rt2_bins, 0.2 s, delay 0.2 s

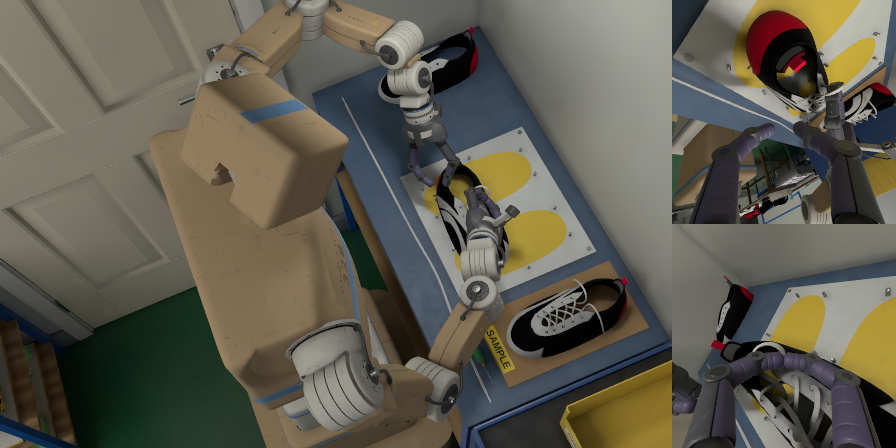R 450 88 78, 44 74 -50, 41 -66 -62, 0, tips 0 -7 130, 0 6 131. L 363 146 127, -2 -57 -82, 76 -54 36, 20, tips 0 19 146, 0 -18 146. Base. Camera 51 -580 1660, 5 43 -90, 92 -37 -12

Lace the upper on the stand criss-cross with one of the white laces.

0 128 128 128 128 128 129 255 128 128 128 128 128 128 128 128 128 128 128 128 215 128 128 128 128 128 128 128 128 128
